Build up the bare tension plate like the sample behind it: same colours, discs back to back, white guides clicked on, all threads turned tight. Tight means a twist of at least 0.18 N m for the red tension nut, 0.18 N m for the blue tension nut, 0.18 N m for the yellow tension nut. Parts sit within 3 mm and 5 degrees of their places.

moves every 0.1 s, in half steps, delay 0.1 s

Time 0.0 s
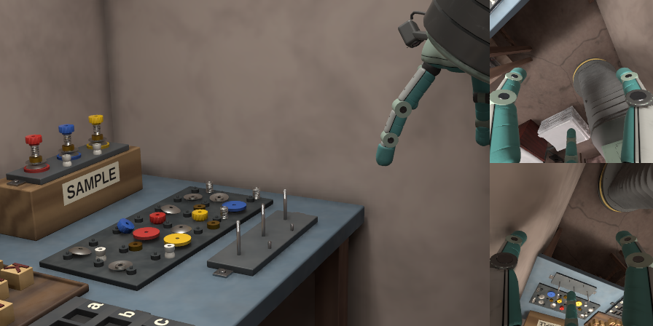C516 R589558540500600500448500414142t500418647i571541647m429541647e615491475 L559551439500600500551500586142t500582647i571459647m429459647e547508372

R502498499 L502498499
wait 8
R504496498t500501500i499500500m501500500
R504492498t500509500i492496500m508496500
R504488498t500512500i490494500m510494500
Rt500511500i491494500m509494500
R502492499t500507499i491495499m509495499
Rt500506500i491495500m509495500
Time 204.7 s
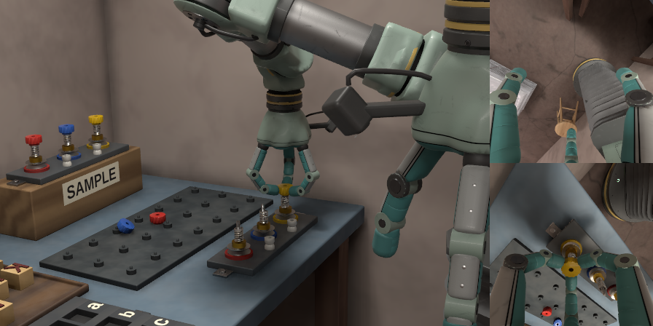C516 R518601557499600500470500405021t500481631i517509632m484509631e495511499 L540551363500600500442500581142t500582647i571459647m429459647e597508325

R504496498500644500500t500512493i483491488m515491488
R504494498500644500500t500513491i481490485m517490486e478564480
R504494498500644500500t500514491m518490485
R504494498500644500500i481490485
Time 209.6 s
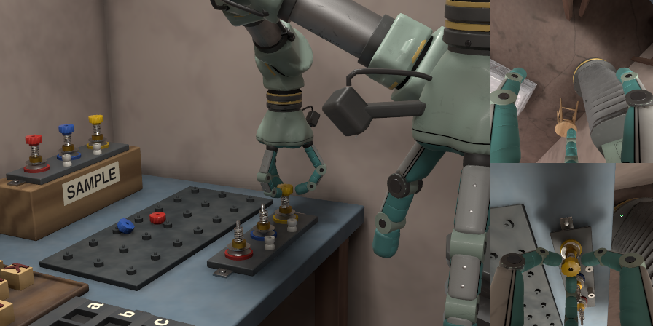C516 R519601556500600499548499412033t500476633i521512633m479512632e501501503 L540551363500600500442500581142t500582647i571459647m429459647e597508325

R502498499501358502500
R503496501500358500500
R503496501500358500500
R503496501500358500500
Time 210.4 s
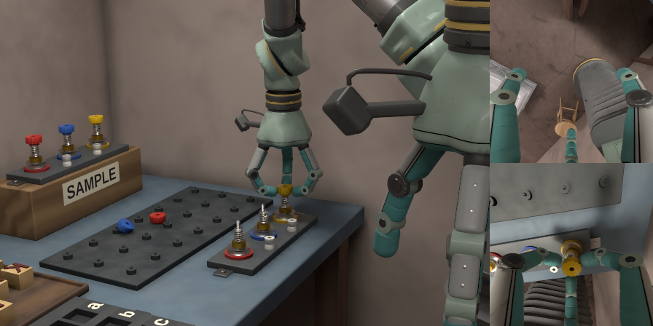C516 R519601556501600500590499543033t500476633i521512633m479512632e521484517 L540551363500600500442500581142t500582647i571459647m429459647e597508325

hold
hold
hold
R503496501500504500500t500504500i496498500m503498500
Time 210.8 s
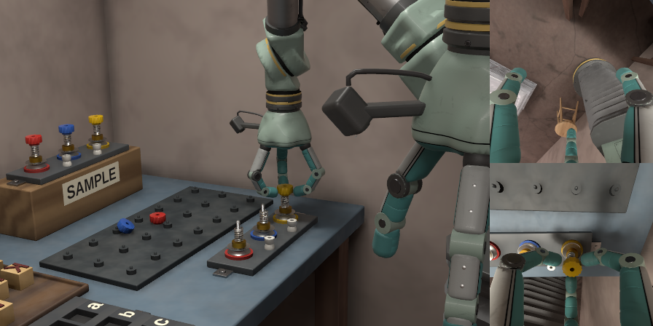C516 R518601556500600500585500552033t500476633i521512633m479512632e522483518 L540551363500600500442500581142t500582647i571459647m429459647e597508325

R503496501500514500500t500505500m504498500
R503496501500550500500t500505500i495498500m504498500
R502498499500590500500t500504500i499500500m504498500
R502498499500620500500t500498499m502499500
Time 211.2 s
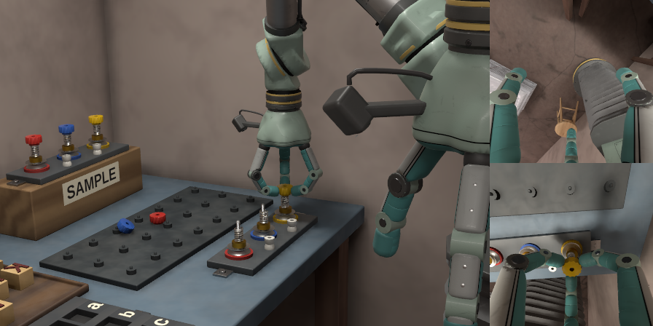C516 R518601556500600500595500533025t500480633i518510633m483510633e519485515 L540551363500600500442500581142t500582647i571459647m429459647e597508325

R503498501500634500500t500504496i491495494m507495495
R503498501500640500500t500510493i483491488m514491489
R503498501500642500500t500511494
R502496499501642502500i485492490
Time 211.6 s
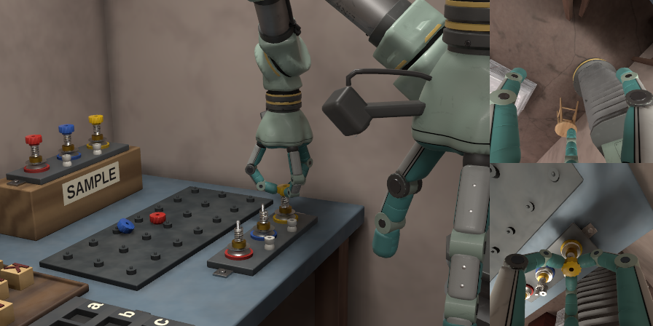C516 R519601556501600499595499468022t500481631i517509632m484509631e512490510 L540551363500600500442500581142t500582647i571459647m429459647e597508325

R502496499501642502500
R504496498501640502500
R504496500500640500500
R504496500500642500500
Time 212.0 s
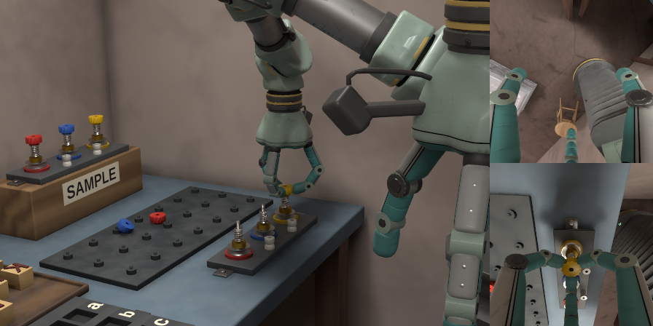C516 R518601556500600500545500411021t500481632i517509632m485509631e502500503 L540551363500600500442500581142t500582647i571459647m429459647e597508325

R504496500500642500500t500512493i484491488m515491489
R504496498500642500500t500513492i482490487m517490488
R504496498500642500500t500515490i480489484m518489485
R504496498500642500500i481489485
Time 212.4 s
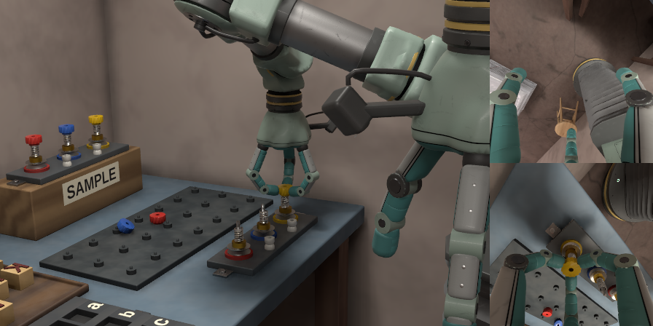C516 R518601557500600500460500408021t500481632i516509631m484508631e494514498 L540551363500600500442500581142t500582647i571459647m429459647e597508325

R504496498500642500500
R504496498500642500500
R504496498500642500500e482562487
R504496498500642500500
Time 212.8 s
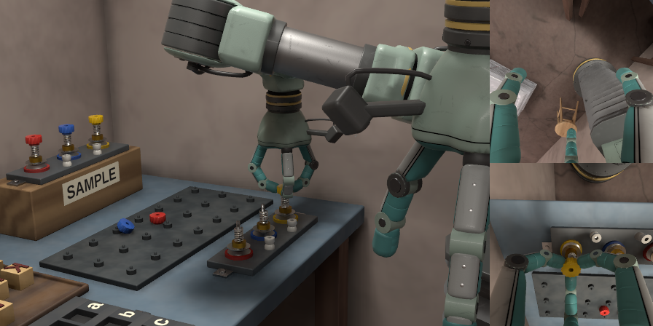C516 R518601557500600501411500454021t500481631i516509631m484508631e491523496 L540551363500600500442500581142t500582647i571459647m429459647e597508325

R504496498501642502500
R504496498501642502500
R504494498501642502500
R504494498500642500500
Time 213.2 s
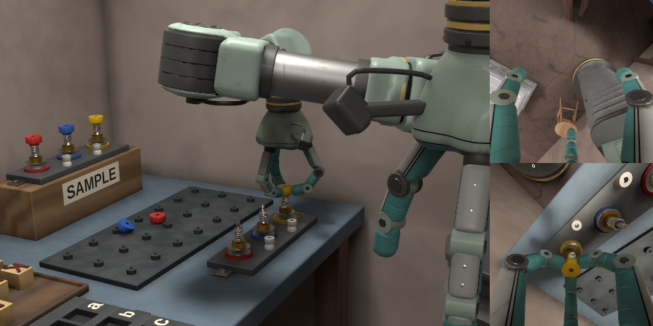C516 R518601557500600501408500539021t500481631i516509631m484508631e488536494 L540551363500600500442500581142t500582647i571459647m429459647e597508325

R504496498498642501500
R504496498498642501500
R504496498500642500500
R504496498500642500500
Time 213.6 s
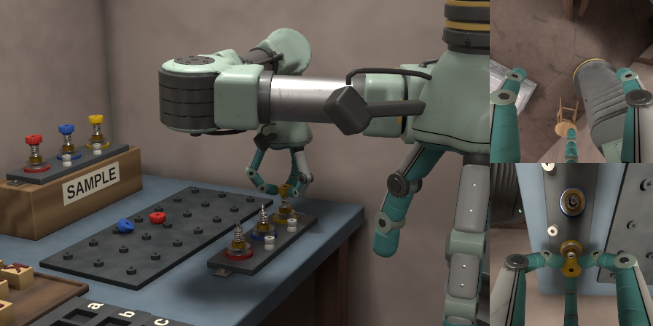C516 R518601557500600500453500588021t500482631i516509631m484508631e487544495 L540551363500600500442500581142t500582647i571459647m429459647e597508325

R504496498500642500500
R504494498500642500500e504558507
R504494498500634500500
R502496499500598500500
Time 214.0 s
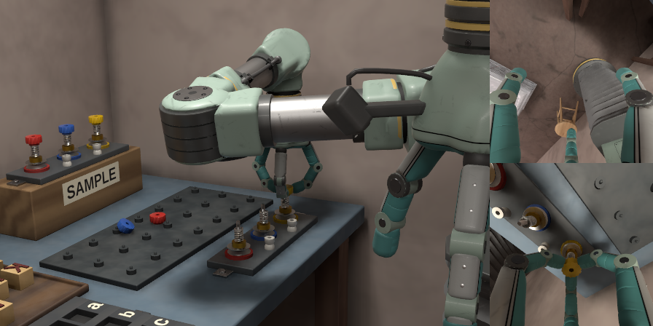C516 R519601557501600500529500596021t500482631i516509631m484509631e487555496 L540551363500600500442500581142t500582647i571459647m429459647e597508325

Rt500512493i483489487m517490487
R502494499501524502500t500511494i485490489m515491489
Rt500509495i487491491m513492491
Rt500511493i485490489m515491489
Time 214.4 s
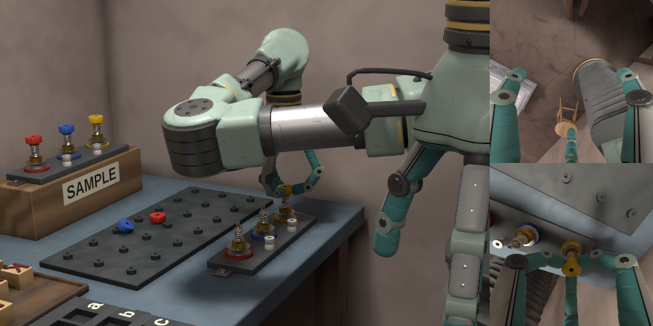C516 R519601557500600500558500581021t500481632i516509632m484509631e488560497 L540551363500600500442500581142t500582647i571459647m429459647e597509326

R502496499t500513492i483489487m517490487
Rt500510494i486491490m514492490
R502496499500496500500t500504498i495497497m505497497
R502496499500486500500t500499500i501500500m499500500
R502496499500450500500t500498500i501501500m498501500
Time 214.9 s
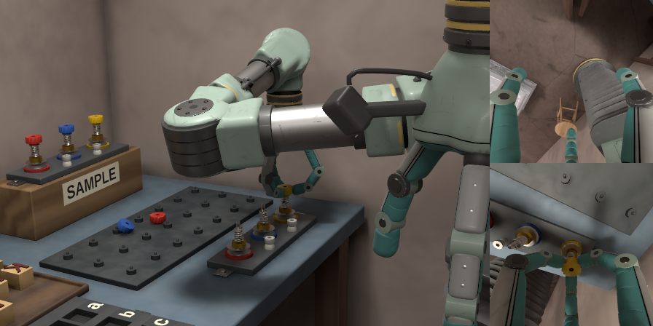C516 R519601557500600500558500581022t500481632i517509632m484509632e488560497 L540551363500600500442500581142t500582647i571459647m429459647e597509326

R502496499500410500500t500497500i502501500m498501500
R502498499500378500500t500496500i503501500m498502500
R504498498500364500500t500497500
R504498498500360500500m499501499e496436484
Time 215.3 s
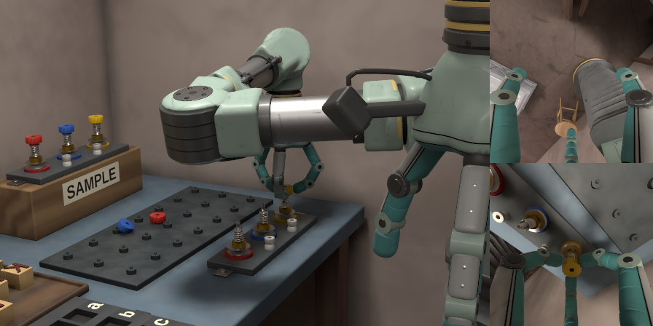C516 R518601556500600500505500600030t500476632i520511633m481511632e487553496 L540551363500600500442500581142t500582647i571459647m429459647e597509326

R503496501500360500500m499501500
R503496501500360500500i501501500
R503496501500360500500
R502496499500358500500i500501500m499500501
